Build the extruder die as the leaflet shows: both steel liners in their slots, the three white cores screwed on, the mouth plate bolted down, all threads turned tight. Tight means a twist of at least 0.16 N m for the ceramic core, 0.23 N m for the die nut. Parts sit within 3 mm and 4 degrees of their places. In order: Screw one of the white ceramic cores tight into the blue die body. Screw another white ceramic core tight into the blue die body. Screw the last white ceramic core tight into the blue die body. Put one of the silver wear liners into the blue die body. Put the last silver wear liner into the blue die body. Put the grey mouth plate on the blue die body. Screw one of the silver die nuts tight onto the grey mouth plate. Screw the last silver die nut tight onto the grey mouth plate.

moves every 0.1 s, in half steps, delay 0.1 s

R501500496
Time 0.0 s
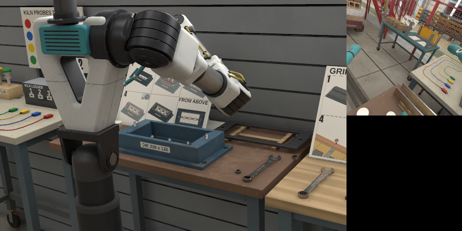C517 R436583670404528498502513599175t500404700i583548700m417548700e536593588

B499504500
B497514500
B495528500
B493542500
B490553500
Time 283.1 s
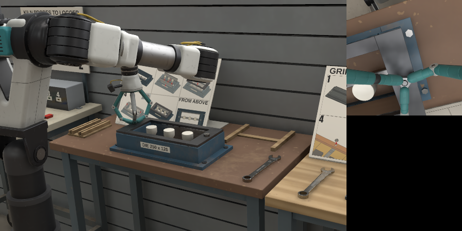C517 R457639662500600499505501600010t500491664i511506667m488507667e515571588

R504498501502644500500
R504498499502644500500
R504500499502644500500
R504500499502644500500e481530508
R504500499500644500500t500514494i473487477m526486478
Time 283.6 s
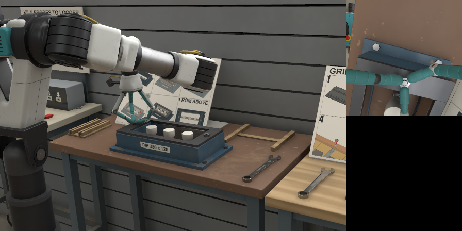C517 R457639662500600500588500548010t500491664i511506667m488507667e513577587

R504500497500638498500
R504500497500600498500
R504500499500558498500
Ri469490476m524483478
R504500501
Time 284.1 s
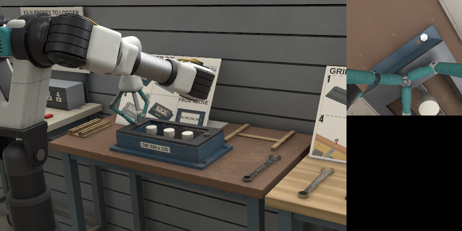C517 R457639662500600500597500478012t500490665i515504668m492510667e511581586

R504500501500502500500i467491475m522481479
hold
Rt500507497i482494489m513489491
R504500499500498500500t500500499i499500500m501500500
R504500499500494500500t500499500i501500500m500501500
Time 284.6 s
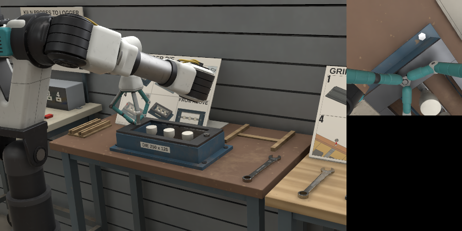C517 R457639662500600500597500476012t500490665i514504668m491510667e511581586

R504502499500488500500t500498500i502501500m499501500
R502502500500468500500t500498500i503502500m498501500
R502502498500438500500t500497500i503502500m497501500
R502502498500412500500t500496501m497502500e501474516
R501500496500396500500t500496501
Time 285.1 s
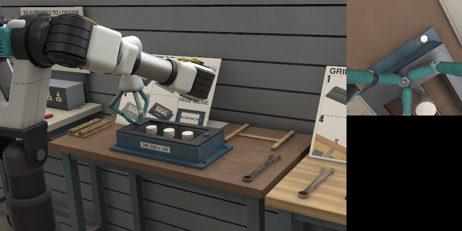C517 R458639663500600500600500498019t500486665i517506668m489512667e512579587

R501500496500390500500i501501500
R499500496500390500500t500499501i500502500m498499500
R500500498500390500500t500499501i499502499m498498500
R502498498500390500500t500499501m498497500
R502500498500408502500t500499501i499501500
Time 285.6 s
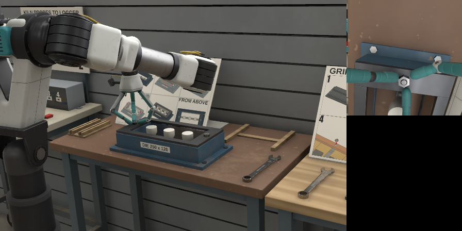C517 R458639663501600500573500568023t500483666i517508667m485511667e513574587

R502498498500440502500m499499500
hold
R499500496
hold
hold
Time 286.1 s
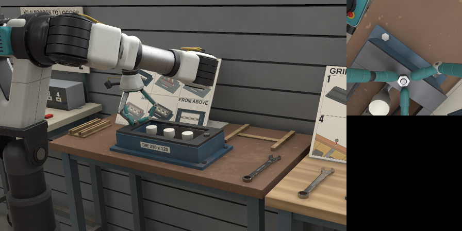C517 R458639663500600500546500589024t500482667i516509668m484510667e514573587

Rt500502500i497499500m502498500
R502500498500502500500t500505500i495498500m504497500
Ri495498500e493494516
R502500498500504500500t500505500i495498500m504498500
R502500498500508500500t500499500i499500500m504498500
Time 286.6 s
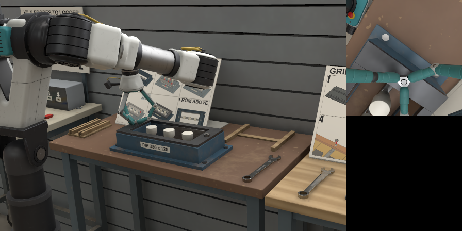C517 R458639662500600500547500588014t500486668i512507668m488507667e514572587

R502500498500516500500t500504498i496497497m504498498
R502500498500530500500t500512492i486491490m513492491
R500500498500546500500t500517489i480489486m517489487
R500500498500556500500i480490487
R502500498502562500500t500515492i477489484m519487485
